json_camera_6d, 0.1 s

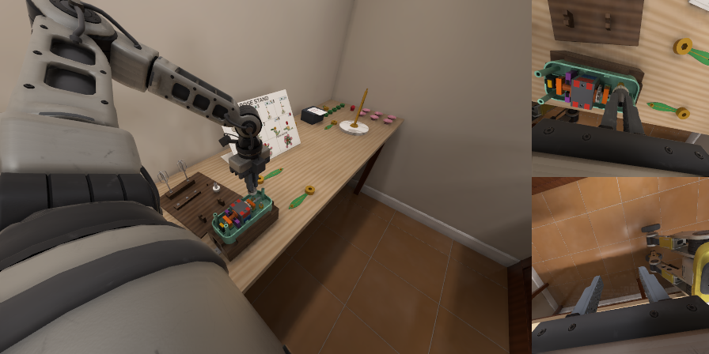R 346 166 121, 0 74 67, -71 47 -52, 60. L -43 25 555, 0 74 67, 70 -48 53, 10. Base. Head 45 42. Camera 550, 0 -74 -67
{"right": {"position": [0.346, 0.166, 0.121], "rotation": [0.705, 0.476, -0.526, -0.709, 0.473, -0.523], "gripper": 0.060}, "left": {"position": [-0.043, 0.025, 0.555], "rotation": [-0.716, -0.468, 0.517, 0.698, -0.481, 0.531], "gripper": 0.010}, "base": [0.000, 0.000, 0.000], "head": [0.786, 0.735]}

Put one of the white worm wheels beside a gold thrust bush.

{"right": {"position": [0.346, 0.166, 0.121], "rotation": [0.705, 0.475, -0.526, -0.709, 0.473, -0.523], "gripper": 0.060}, "left": {"position": [-0.043, 0.034, 0.563], "rotation": [-0.716, -0.468, 0.517, 0.698, -0.482, 0.530], "gripper": 0.000}, "base": [0.000, 0.000, 0.000], "head": [0.784, 0.735]}
